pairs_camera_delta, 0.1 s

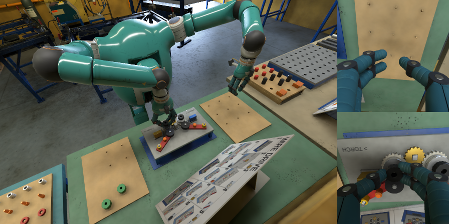R -15 48 692, 7 68 73, 89 -38 26, 17, tips 0 -17 144, 12 16 146, -12 17 146. L 332 -104 738, 8 67 74, 86 -42 29, 19, tips 0 19 145, 12 -18 147, -12 -18 147. Base. Camera 650, -7 -67 -74

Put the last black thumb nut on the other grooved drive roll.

R: position x=+0 y=+1 z=+1 rotation rx=+1.6 ry=+18.4 rz=+21.0 grip=-15 thumb thumb_x=+0 thumb_y=+26 thumb_z=-14 index index_x=+0 index_y=-21 index_z=-9 middle middle_x=+0 middle_y=-21 middle_z=-9 | L: position x=+0 y=+0 z=-1 grip=-1 thumb thumb_x=+0 thumb_y=-1 thumb_z=+0 index index_x=+0 index_y=+1 index_z=+0 middle middle_x=+0 middle_y=+0 middle_z=+0 | base forward=+0 left=+0 turn_left=+0.0
